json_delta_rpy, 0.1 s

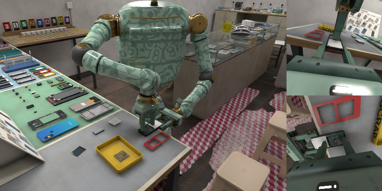R 493 -108 30, 1 1 -100, 59 -81 0, 49. L 459 -59 0, 58 -81 3, -81 -58 1, 50. Base. Camera 1198 -256 559, -87 16 -47, 17 99 1

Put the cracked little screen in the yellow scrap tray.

{"right": {"position": {"x": 0.4, "y": -0.1, "z": -2.4}}, "left": {"grip": 0.37}}
